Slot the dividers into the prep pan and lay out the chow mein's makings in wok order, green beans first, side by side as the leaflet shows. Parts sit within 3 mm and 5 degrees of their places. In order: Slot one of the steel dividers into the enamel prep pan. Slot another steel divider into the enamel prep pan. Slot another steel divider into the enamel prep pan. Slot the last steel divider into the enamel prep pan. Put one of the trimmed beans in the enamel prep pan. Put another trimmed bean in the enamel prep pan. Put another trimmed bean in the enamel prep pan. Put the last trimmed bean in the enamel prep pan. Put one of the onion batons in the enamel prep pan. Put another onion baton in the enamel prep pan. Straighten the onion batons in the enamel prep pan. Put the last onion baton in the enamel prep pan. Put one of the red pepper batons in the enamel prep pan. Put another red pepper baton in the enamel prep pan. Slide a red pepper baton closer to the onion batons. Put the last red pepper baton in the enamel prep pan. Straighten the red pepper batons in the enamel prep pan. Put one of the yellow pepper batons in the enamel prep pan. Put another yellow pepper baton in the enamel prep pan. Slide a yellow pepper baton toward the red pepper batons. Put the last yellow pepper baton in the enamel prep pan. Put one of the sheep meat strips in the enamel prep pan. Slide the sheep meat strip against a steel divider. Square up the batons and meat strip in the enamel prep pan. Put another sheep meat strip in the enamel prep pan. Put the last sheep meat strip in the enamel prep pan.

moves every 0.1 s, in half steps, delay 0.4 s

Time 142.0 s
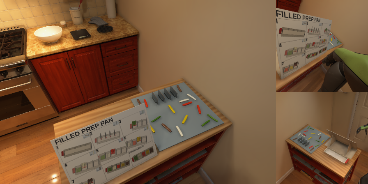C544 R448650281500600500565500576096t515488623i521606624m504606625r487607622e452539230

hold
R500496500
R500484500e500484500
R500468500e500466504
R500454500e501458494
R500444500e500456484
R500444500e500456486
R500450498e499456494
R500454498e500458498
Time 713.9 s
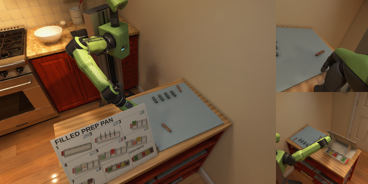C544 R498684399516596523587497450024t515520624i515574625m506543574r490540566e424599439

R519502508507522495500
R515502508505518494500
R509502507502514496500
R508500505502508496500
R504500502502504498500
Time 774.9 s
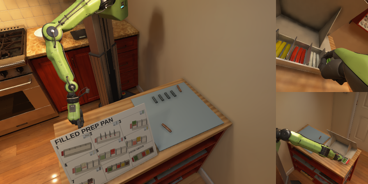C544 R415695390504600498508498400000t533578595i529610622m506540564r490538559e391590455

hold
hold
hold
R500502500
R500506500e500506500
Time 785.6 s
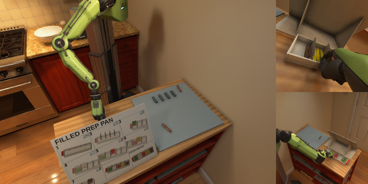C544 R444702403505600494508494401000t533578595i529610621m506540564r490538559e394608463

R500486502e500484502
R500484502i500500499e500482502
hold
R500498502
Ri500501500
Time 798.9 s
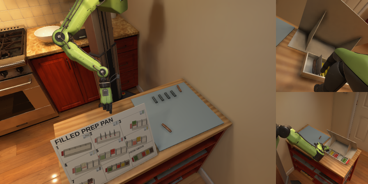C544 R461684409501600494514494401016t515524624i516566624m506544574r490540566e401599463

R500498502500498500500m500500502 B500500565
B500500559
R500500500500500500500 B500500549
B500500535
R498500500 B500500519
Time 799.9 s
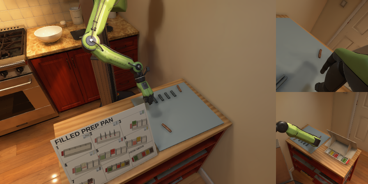C544 R516684424503600494550494413016t514525625i515569626m507544574r490540566e438600452

R505494492498504500500
R508490483496510500500
R513484473494514501500
R516476464492520501500
R521468456490526501500
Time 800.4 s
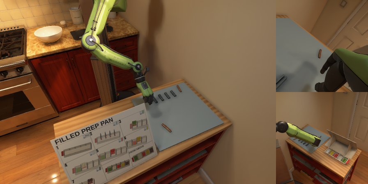C544 R515684424503600494549493413016t514525625i515569626m507544574r490540566e438599452

R525464453488532499500
R525464455490534499500
R523464456492534499500
R523464460494536497500
R520466464494536497500
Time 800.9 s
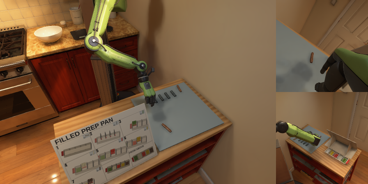C544 R520678414502599486532487406016t514525625i515569626m507544574r490540566e445602451

R518466468496534498500
R517466470496534496500
R515468474498536496500
R515468475500536496500
R515468475500534496500
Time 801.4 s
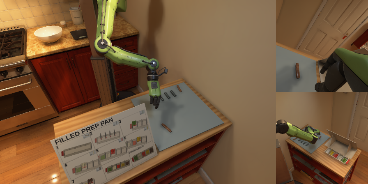C544 R525670404498598481502481402016t514525625i515569626m507544574r490540566e455605452

R515466477502534496500
R514466479503534494500
R514466481503534494500
R514466483505534494500
R514466485505534492500
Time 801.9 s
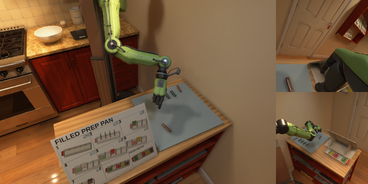C544 R531661396496598482466481408016t514525625i515569626m507544574r490540566e473606452

R515466488505532492500
R513466489505530492500
R511470493505524492500
R509476495505518494500
R506482497502514496500
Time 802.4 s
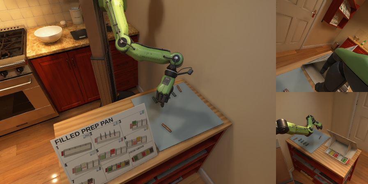C544 R535652391497599488437489423016t514525625i515569626m507544574r490540566e488601452

R504488498500510496500
R502494500
hold
hold
hold
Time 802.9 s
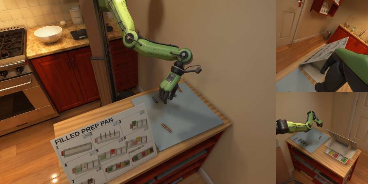C544 R538645390501600492423495436016t514525625i515569626m507544574r490540566e496596452

R500502500
R500512500e502512500
R500524502e502526500
R500536500e502536500
R500546500e502540502
R502548500e502540502
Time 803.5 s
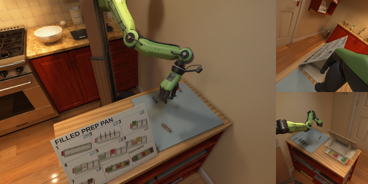C544 R538645390501600492422496437016t514525625i515569626m507544574r490540566e496597452

R502544500e502540500
R500540500e502540500
R500540500e500540500
R500540500e500540500
R500540500e502540500
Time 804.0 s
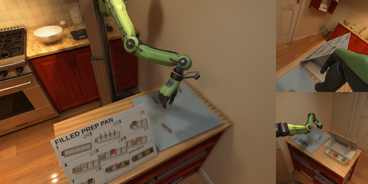C544 R538655390501600492422496437016t514525625i515569626m507544574r490540566e496606452

R500538500e502540500
R500540500e502540500
R500540500e502540500
R500540502e502540500
R500540502e502540500
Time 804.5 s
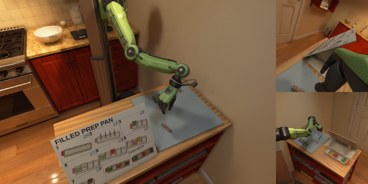C544 R538668390501600492422496437016t514525625i515569626m507544574r490540566e496620452

R502536500e502538500
R502528500e502536498
R500516500e500524498
Re500510498
hold
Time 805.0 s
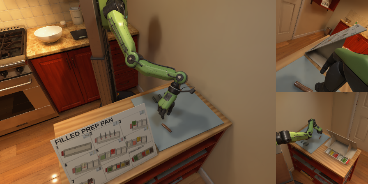C544 R538679390501600492422496437016t514525625i515569626m507544574r490540566e496631452

hold
hold
hold
R500512502502500500500
R500526502
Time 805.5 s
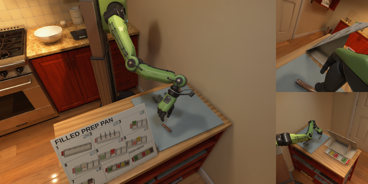C544 R538682390501600492422496437016t514525625i515569626m507544574r490540566e496634452

R500544502502500498500
R500558504502500496500
R500560504500500496500
R498552504498500496500
R498540502496500496500
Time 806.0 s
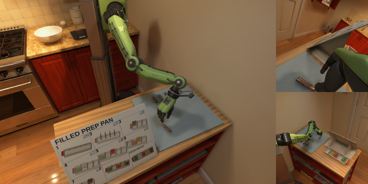C544 R538688390502600493422497437016t514525625i515569626m507544574r490540566e496635453

R500528502496498496500
R500514502
hold
Rt501500500
hold
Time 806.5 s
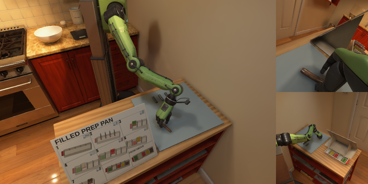C544 R538700391506600492423500437016t514525625i515569626m507544574r490540566e497638456

Rt500507500i500494500
R500502500502500500500
R500502498i500493500
Rt500506499i501492499
Rt500505500i501492500
Rt500505500i501493500
Rt501500500i500498500
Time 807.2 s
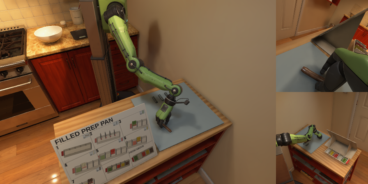C544 R538701391506600493423500436009t515531625i515565626m507544574r490540566e497638456

Rt501504498i501494497m500500499r500500499
Rt501507497i502492496m500500497r500500497
Ri501493497
Rt500508498i501493498m500500497r500500497
Rm500500497r500500497
